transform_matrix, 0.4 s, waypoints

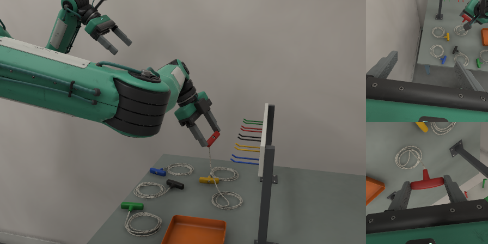R 712 -38 193, 49 -17 -86, 76 56 32, 64. L 509 293 433, 67 -29 -68, -53 -83 -18, 110. Camera 353 -877 511, 30 91 -29, 95 -31 0
right matrix: -0.425 0.763 0.486 0.712 0.812 0.559 -0.168 -0.038 -0.400 0.323 -0.857 0.193; gripper: 0.064
left matrix: 0.513 -0.534 0.671 0.509 -0.483 -0.827 -0.289 0.293 0.709 -0.176 -0.683 0.433; gripper: 0.110

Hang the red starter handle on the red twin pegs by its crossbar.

right matrix: -0.669 0.578 0.468 0.771 0.480 0.816 -0.321 -0.029 -0.568 0.010 -0.823 0.249; gripper: 0.054
left matrix: 0.513 -0.535 0.672 0.509 -0.483 -0.826 -0.289 0.293 0.710 -0.177 -0.682 0.433
